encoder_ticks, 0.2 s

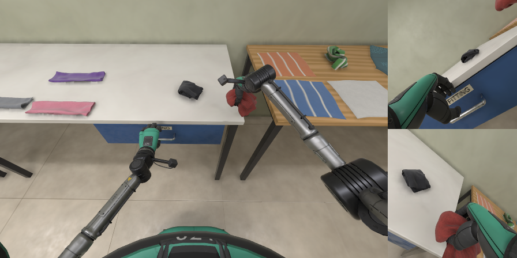R joints 40 26 -35 86 18 -68 33, 620 -178 899, 8 0 -100, 100 -4 8, 13, tips 15 28 125, 22 56 126, 4 57 125, -12 50 122, -28 52 109. L joints -3 18 -24 94 -61 -25 80, 516 157 775, 61 0 -79, -79 0 -61, 34, tips 15 -22 124, 21 -71 125, 4 -71 125, -12 -72 122, -27 -74 109. Torso joints 310. Base. Head 0 49. Camera 104 0 1358, 61 0 -79, 0 -100 0
2505,2340,1652,3025,2253,1271,2428,13,15,28,125,22,56,126,4,57,125,-12,50,122,-28,52,109,2013,2249,1772,3115,1357,1768,2956,34,15,-22,124,21,-71,125,4,-71,125,-12,-72,122,-27,-74,109,310,0,0,2048,2049,2602

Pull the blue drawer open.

2506,2340,1652,3024,2252,1270,2428,0,15,31,124,21,54,125,4,57,125,-13,50,122,-28,52,109,2020,2202,1795,3008,1018,1810,3259,34,15,-23,124,21,-71,125,4,-71,125,-12,-72,122,-27,-74,109,310,0,0,2048,2049,2602
